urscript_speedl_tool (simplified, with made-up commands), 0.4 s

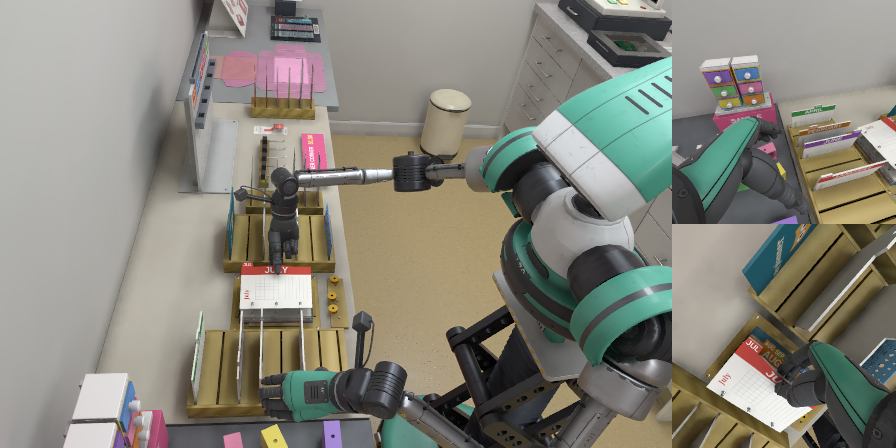R -62 951 912, 9 63 -77, -9 77 63, 0, tips 15 41 124, 24 55 125, 6 54 126, -10 43 56, -22 41 51. L 6 830 525, -10 83 55, 99 1 16, 96, tips 15 12 123, 21 -106 124, 4 -106 125, -13 -107 122, -28 -104 102. Base. Camera 1001, 6 65 75, 100 -9 0

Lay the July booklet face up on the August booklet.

right: speedl(in_tool([0.000, 0.003, 0.002, 0.00, 0.00, 0.00]), a=5)
right: rq_move(255)
right: set_thumb([0.000, -0.005, 0.004])
right: set_index([0.001, 0.003, 0.002])
right: set_middle([0.000, 0.003, 0.003])
right: set_ring([0.000, 0.000, 0.000])
right: set_little([0.000, 0.000, 0.000])
left: speedl(in_tool([0.000, 0.000, 0.000, 0.00, 0.00, 0.00]), a=5)
left: rq_move(0)
left: set_thumb([0.000, 0.000, 0.000])
left: set_index([0.000, 0.000, 0.000])
left: set_middle([0.000, 0.000, 0.000])
left: set_ring([0.000, 0.000, 0.000])
left: set_little([0.000, 0.000, 0.000])
set_base([0.000, 0.000, 0.000])
